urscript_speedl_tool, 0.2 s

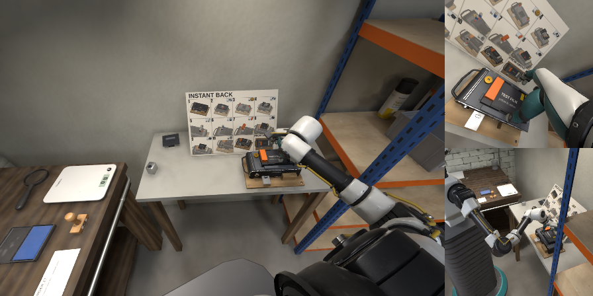R 226 556 525, 0 100 0, -5 0 100, 85, tips 15 -3 124, 23 96 126, 6 97 125, -10 40 66, -22 39 59. Base. Head -26 46. Camera 1537, 0 72 69, 100 0 0

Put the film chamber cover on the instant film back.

speedl(in_tool([0.062, -0.022, -0.026, 0.00, 0.00, 0.00]), a=5)
rq_move(3)
set_thumb([0.000, -0.030, 0.000])
set_index([0.000, 0.025, 0.000])
set_middle([0.000, 0.028, 0.000])
set_ring([0.000, 0.000, 0.000])
set_little([0.000, 0.000, 0.000])
set_base([0.000, 0.000, 0.00])
set_head([0.00, 0.00])
